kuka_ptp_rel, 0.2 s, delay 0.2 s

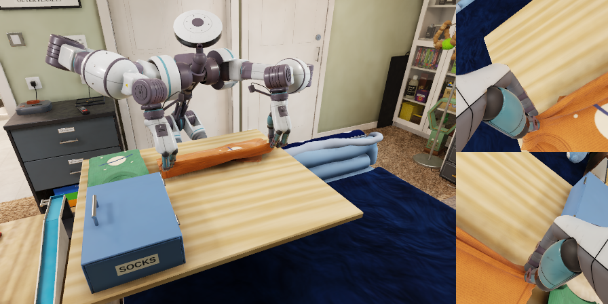R joints 4 119 27 104 100 -64 44, 701 -450 927, -33 8 -94, 92 -22 -34, 0, tips 20 45 154, 28 61 154, 7 62 153. L joints 128 22 -80 87 78 -90 50, 800 -51 926, -34 8 -94, -91 23 35, 0, tips 20 -45 154, 25 -66 155, 6 -63 153. Torso joints 268. Base. Camera 1516 -761 1407, -73 50 -46, 58 82 -2

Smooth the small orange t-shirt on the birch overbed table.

R: PTP_REL {A1 -0.06, A2 0.01, A3 0.00, A4 -0.05, A5 0.00, A6 0.05, A7 -0.03}
L: PTP_REL {A1 -0.03, A2 -0.03, A3 -0.02, A4 -0.08, A5 -0.03, A6 0.04, A7 -0.05}
